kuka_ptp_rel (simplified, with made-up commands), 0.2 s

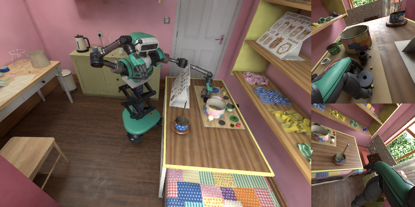R joints 19 121 33 94 116 -86 20, 449 -361 1226, 0 0 -100, 100 0 0, 96, tips 15 -12 123, 21 106 124, 4 106 125, -13 107 122, -28 104 102. L joints 82 48 -66 52 111 -65 -30, 656 314 802, -19 -31 -93, -86 50 1, 43, tips 15 -7 125, 15 -87 125, 6 -43 75, -10 -40 66, -21 -39 59. Torso joints 162. Base. Camera 1104 -941 1705, -51 58 -64, 73 68 3

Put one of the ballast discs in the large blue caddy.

R: PTP_REL {A1 -0.11, A2 0.08, A3 0.02, A4 -0.05, A5 0.03, A6 0.06, A7 -0.01}
L: PTP_REL {A1 0.02, A2 -0.12, A3 0.01, A4 -0.23, A5 0.01, A6 -0.05, A7 -0.10}
L: GRIP(41.9)
L: SET_thumb({thumb_x 0.2, thumb_y -1.8, thumb_z 0.4})
L: SET_index({index_x 0.1, index_y 2.3, index_z -0.1})
